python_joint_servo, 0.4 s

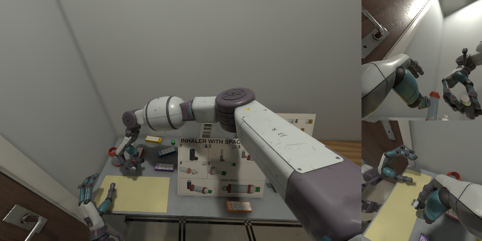R joints 92 2 -107 73 112 -63 -16, 542 219 100, -39 -37 -84, 0 92 -40, 20, tips 21 34 154, 34 75 154, 9 75 154. L joints -20 12 1 108 39 49 9, 452 336 112, 100 -4 0, -2 -57 -82, 77, tips 21 -9 153, 34 -106 155, 9 -106 155. Torso joints 550. Base. Camera 138 -3 736, 76 -3 -65, -5 -100 0
right.servo_j([1.611, 0.039, -1.876, 1.273, 1.948, -1.102, -0.275])
right.gripper.move(0.020)
right.move_thumb(0.021, 0.034, 0.154)
right.move_index(0.034, 0.075, 0.154)
right.move_middle(0.009, 0.075, 0.154)
left.servo_j([-0.350, 0.209, 0.016, 1.887, 0.675, 0.851, 0.166])
left.gripper.move(0.077)
left.move_thumb(0.021, -0.009, 0.153)
left.move_index(0.034, -0.106, 0.155)
left.move_middle(0.009, -0.106, 0.155)
torso.move(0.550)
base.move(0.000, 0.000, 0.000)

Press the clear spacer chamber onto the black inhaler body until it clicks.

right.servo_j([1.611, 0.035, -1.866, 1.262, 1.967, -1.126, -0.291])
right.gripper.move(0.006)
right.move_thumb(0.026, 0.075, 0.138)
right.move_index(0.031, 0.057, 0.147)
right.move_middle(0.008, 0.057, 0.145)
left.servo_j([-0.321, 0.218, -0.025, 1.903, 1.000, 0.881, 0.121])
left.move_middle(0.009, -0.107, 0.155)
